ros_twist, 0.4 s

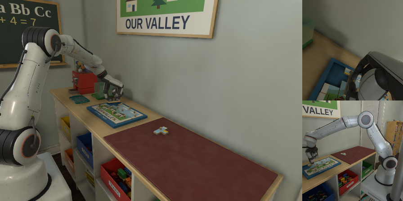R 635 383 57, -2 -2 -100, 99 -16 -2, 0, tips 25 52 154, 26 80 156, 9 64 89, -14 60 79, -31 59 72. Base. Camera 50 -639 479, 63 70 -33, 75 -65 5

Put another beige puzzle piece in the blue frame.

twist: {linear: {x: 0.055, y: 0.130, z: -0.032}, angular: {x: 0.01, y: -0.02, z: 0.38}}
gripper: {position: 0.000}
thumb: {thumb_x: 0.000, thumb_y: 0.000, thumb_z: 0.000}
index: {index_x: 0.000, index_y: 0.000, index_z: 0.000}
middle: {middle_x: 0.000, middle_y: 0.000, middle_z: 0.000}
ring: {ring_x: 0.000, ring_y: 0.000, ring_z: 0.000}
little: {little_x: 0.000, little_y: 0.000, little_z: 0.000}
cmd_vel: {linear: {x: 0.000, y: 0.000}, angular: {z: 0.000}}
